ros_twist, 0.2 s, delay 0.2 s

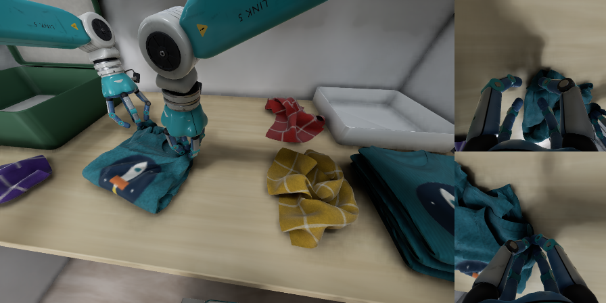R 432 122 845, 13 12 -98, -72 -67 -18, 2, tips 0 -5 125, 10 0 126, 0 10 126, -6 0 125. L 557 315 837, -16 -21 -96, 69 -72 4, 40, tips 0 26 124, 27 0 123, 0 -26 123, -26 0 124. Base. Head 5 42. Camera 160 7 1093, 74 7 -67, 9 -100 0

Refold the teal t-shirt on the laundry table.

right_twist: {linear: {x: 0.000, y: 0.000, z: 0.000}, angular: {x: 0.00, y: 0.00, z: 0.00}}
right_gripper: {position: 0.000}
right_thumb: {thumb_x: 0.000, thumb_y: 0.000, thumb_z: 0.000}
right_index: {index_x: 0.000, index_y: 0.000, index_z: 0.000}
right_middle: {middle_x: 0.000, middle_y: 0.000, middle_z: 0.000}
right_ring: {ring_x: 0.000, ring_y: 0.000, ring_z: 0.000}
left_twist: {linear: {x: -0.006, y: 0.006, z: 0.075}, angular: {x: -0.03, y: -0.17, z: -0.09}}
left_gripper: {position: 0.040}
left_thumb: {thumb_x: 0.000, thumb_y: 0.000, thumb_z: 0.000}
left_index: {index_x: 0.000, index_y: 0.000, index_z: 0.000}
left_middle: {middle_x: 0.000, middle_y: 0.000, middle_z: 0.000}
left_ring: {ring_x: 0.000, ring_y: 0.000, ring_z: 0.000}
cmd_vel: {linear: {x: 0.000, y: 0.000}, angular: {z: 0.00}}
head: {pan: 0.00, tilt: 0.00}
